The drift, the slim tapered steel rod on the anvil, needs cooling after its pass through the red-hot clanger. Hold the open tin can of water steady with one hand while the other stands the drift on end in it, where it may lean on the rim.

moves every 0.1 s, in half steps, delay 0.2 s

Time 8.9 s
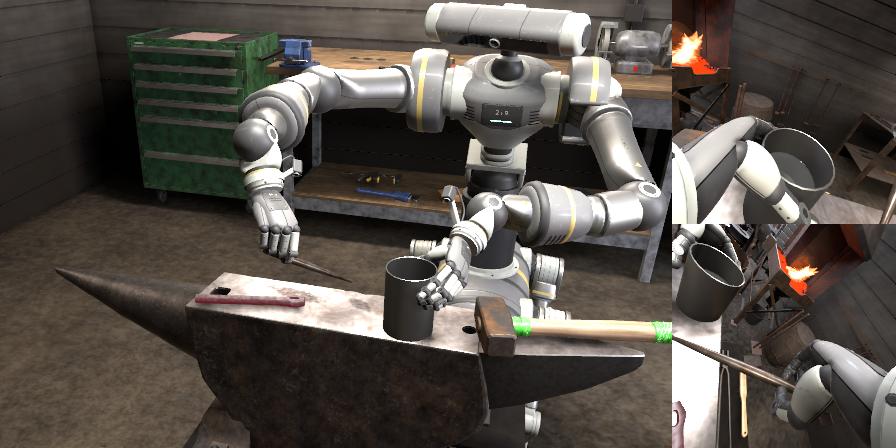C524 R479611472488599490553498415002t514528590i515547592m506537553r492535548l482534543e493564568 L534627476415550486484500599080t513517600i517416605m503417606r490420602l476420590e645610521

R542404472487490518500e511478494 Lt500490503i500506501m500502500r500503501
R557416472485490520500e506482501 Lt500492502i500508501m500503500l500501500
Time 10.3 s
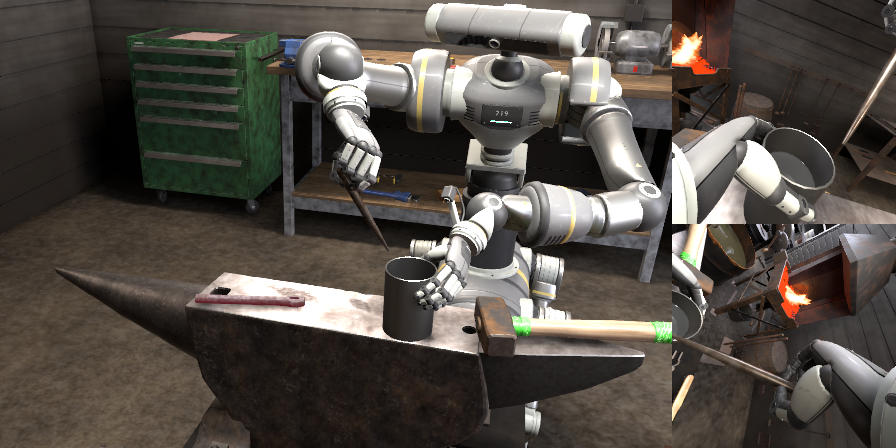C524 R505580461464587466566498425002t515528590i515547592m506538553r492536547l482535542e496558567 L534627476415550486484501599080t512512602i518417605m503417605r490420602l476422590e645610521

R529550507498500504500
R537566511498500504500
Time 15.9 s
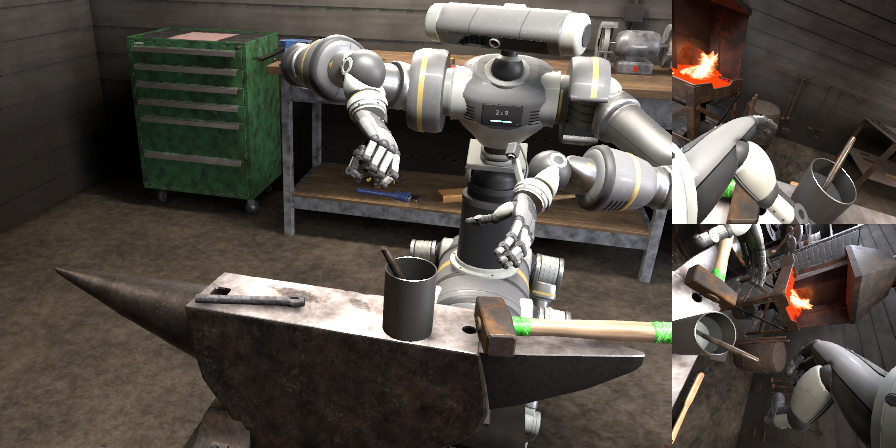C524 R512585478458582462567499425015t514520591i514558592m506537562r492534556l482533550e484557582 L561608480415550486484500599080t513525595i517397595m503396596r489395593l476401577e672600522

hold
hold
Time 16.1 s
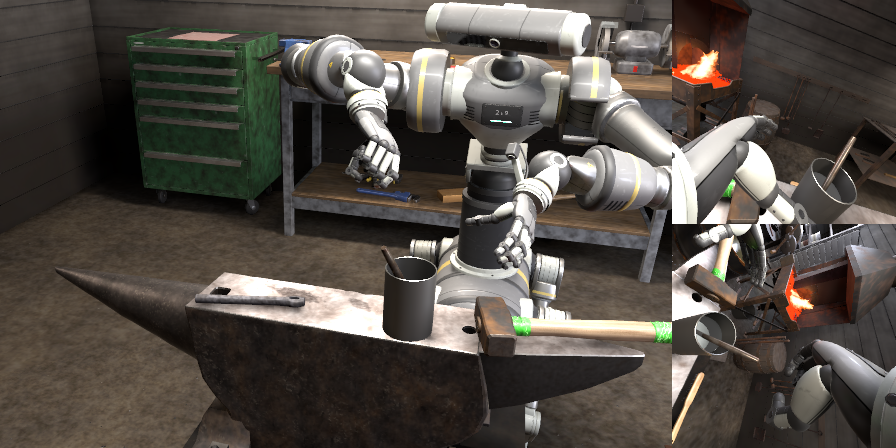C524 R512585478458582462567499425015t514520591i514558592m506537562r492534556l482533550e484557582 L561608480415550486484500599080t513525595i517397595m503396596r489395593l476401577e672600522

hold
hold
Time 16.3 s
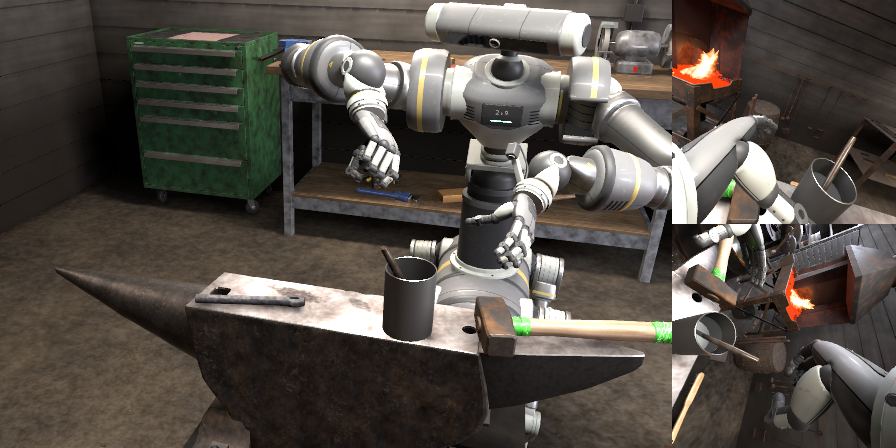C524 R512585478458582462567499425015t514520591i514558592m506537562r492534556l482533550e484557582 L561608480415550486484500599080t513525595i517397595m503396596r489395593l476401577e672600522

hold
hold
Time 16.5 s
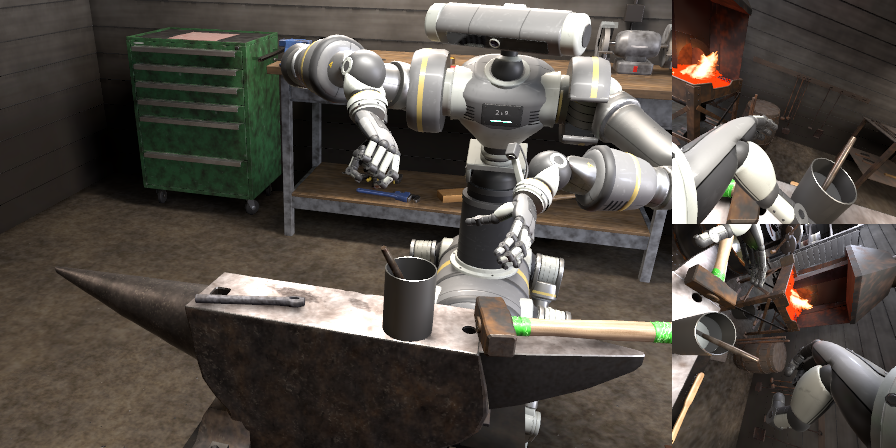C524 R512585478458582462567499425015t514520591i514558592m506537562r492534556l482533550e484557582 L561608480415550486484500599080t513525595i517397595m503396596r489395593l476401577e672600522

hold
hold
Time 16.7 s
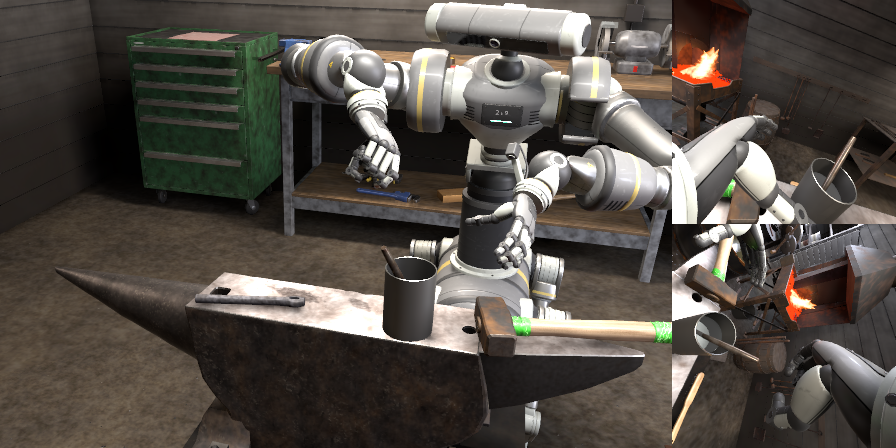C524 R512585478458582462567499425015t514520591i514558592m506537562r492534556l482533550e484557582 L561608480415550486484500599080t513525595i517397595m503396596r489395593l476401577e672600522

hold
hold
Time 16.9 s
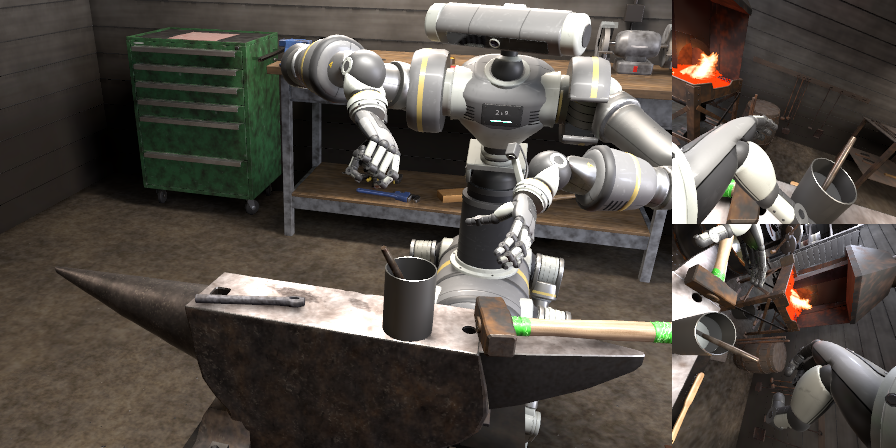C524 R512585478458582462567499425015t514520591i514558592m506537562r492534556l482533550e484557582 L561608480415550486484500599080t513525595i517397595m503396596r489395593l476401577e672600522

done
